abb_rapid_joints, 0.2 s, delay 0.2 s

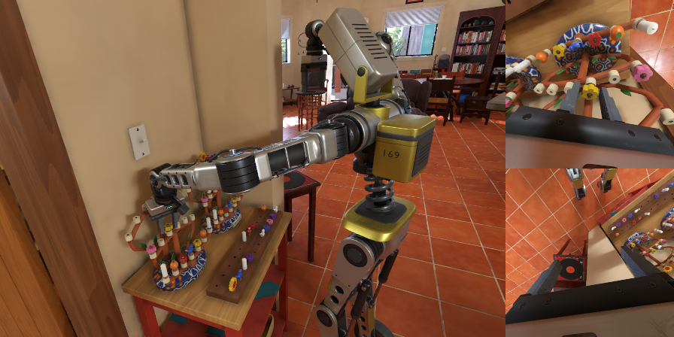R joints 151 27 -108 93 -36 101 -118, 327 -97 1329, 0 0 -100, 0 100 0, 110. L joints 80 84 -94 77 95 -62 -13, 429 564 952, 26 -2 -97, 9 100 0, 36. Torso joints 477. Base. Camera -334 864 1456, 68 -62 -38, -69 -72 -6
T_ROB_R: MoveAbsJ [151.4,26.9,-108.2,93.2,-36.1,100.6,-117.6], vmax, fine, tool0;
T_ROB_R: g_MoveTo 110.0;
T_ROB_L: MoveAbsJ [80.4,84.0,-94.2,77.5,95.4,-61.7,-13.0], vmax, fine, tool0;
T_ROB_L: g_MoveTo 36.1;
Set_torso [477.4];
Set_base [0.0,0.0,0.0];

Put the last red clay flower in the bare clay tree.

T_ROB_L: MoveAbsJ [81.1,84.3,-93.5,77.9,95.0,-63.0,-12.7], vmax, fine, tool0;
T_ROB_L: g_MoveTo 40.8;
